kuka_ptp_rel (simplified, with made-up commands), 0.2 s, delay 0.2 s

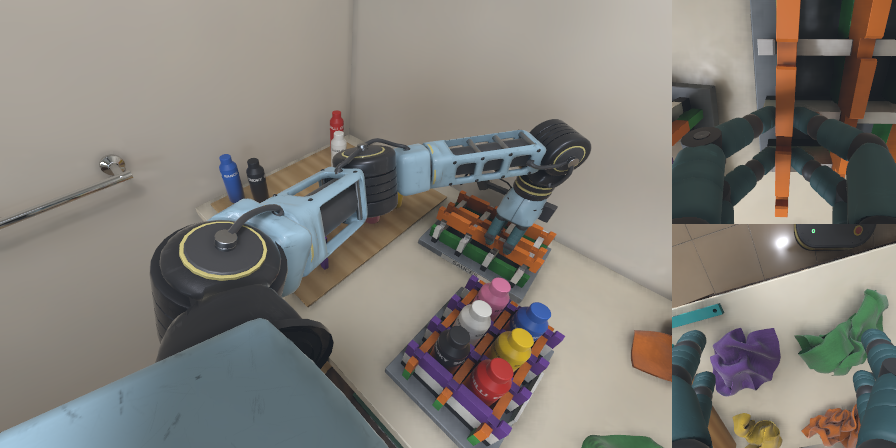R joints -8 126 23 119 -53 83 127, 379 -286 1163, 0 0 -100, 0 100 0, 112, tips 19 -66 131, 19 66 131, -19 66 131, -19 -66 131. L joints 72 36 -65 63 -109 96 41, 592 282 980, 0 0 -100, 95 32 0, 5, tips 19 11 129, 19 -10 130, -19 -11 130, -19 10 130. Torso joints 751. Base. Head 62 45. Camera 92 72 1454, 33 62 -71, 88 -47 0

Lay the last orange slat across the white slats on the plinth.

L: PTP_REL {A1 -0.35, A2 -0.06, A3 0.21, A4 -0.96, A5 0.64, A6 0.17, A7 0.17}
L: GRIP(0.0)
